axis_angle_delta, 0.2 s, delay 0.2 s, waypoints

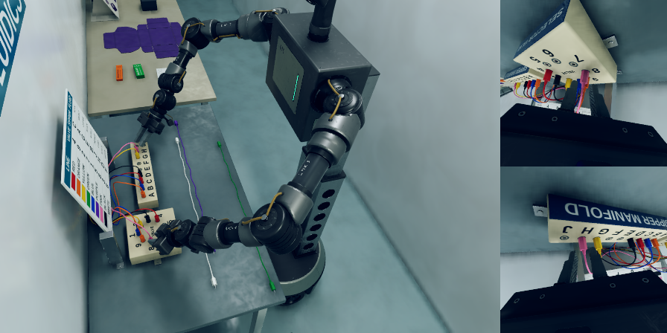R 639 -261 96, 63 37 -69, -50 86 0, 23. L 637 229 96, 52 -51 -68, 70 71 0, 23. Base. Camera 596 909 1155, -26 -63 -73, -95 30 8

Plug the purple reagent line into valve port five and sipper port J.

right position: -3.9 -4.0 6.7; rotation: -0.51 0.73 0.45 22.0
left position: -3.9 1.8 6.8; rotation: 0.69 0.62 -0.36 21.1
base: 0.0 0.0 0.0
